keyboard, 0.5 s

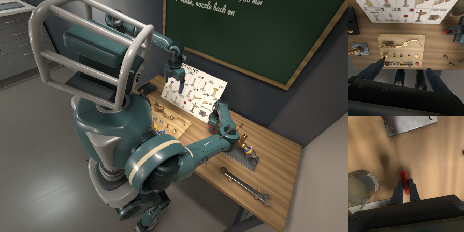R 306 814 658, 0 100 0, -62 0 -78, 15. L 33 548 734, -1 100 0, 65 1 -76, 110. Base. Camera 850, 5 73 68, 100 -7 0

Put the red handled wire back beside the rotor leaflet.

R> f20 x14
